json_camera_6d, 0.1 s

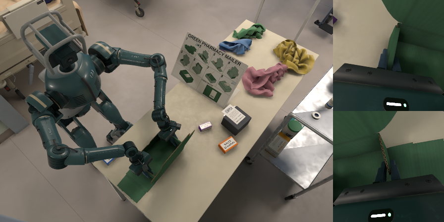R -89 325 1246, 39 71 59, -61 68 -41, 12. L 53 175 1335, 43 73 52, -62 67 -42, 9. Base. Camera 1248, 0 -53 -85
{"right": {"position": [-0.089, 0.325, 1.246], "rotation": [0.688, 0.196, -0.699, -0.610, 0.678, -0.410], "gripper": 0.012}, "left": {"position": [0.053, 0.175, 1.335], "rotation": [0.654, 0.144, -0.743, -0.619, 0.666, -0.416], "gripper": 0.009}, "base": [0.000, 0.000, 0.000]}

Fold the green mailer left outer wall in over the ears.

{"right": {"position": [-0.088, 0.333, 1.259], "rotation": [0.678, 0.179, -0.713, -0.614, 0.672, -0.414], "gripper": 0.012}, "left": {"position": [0.054, 0.190, 1.355], "rotation": [0.648, 0.128, -0.751, -0.619, 0.663, -0.421], "gripper": 0.019}, "base": [0.000, 0.000, -0.001]}
